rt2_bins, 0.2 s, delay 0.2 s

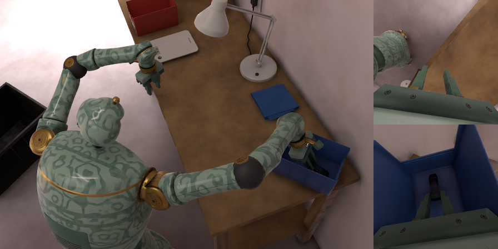R 520 -663 851, -4 -52 -85, -100 8 0, 24. L 581 28 912, -1 0 -100, 95 -32 -1, 40. Camera -219 -623 2053, 49 31 -81, 43 -90 -9

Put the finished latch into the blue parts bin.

0 127 128 125 128 128 128 214 128 128 128 128 128 128 162
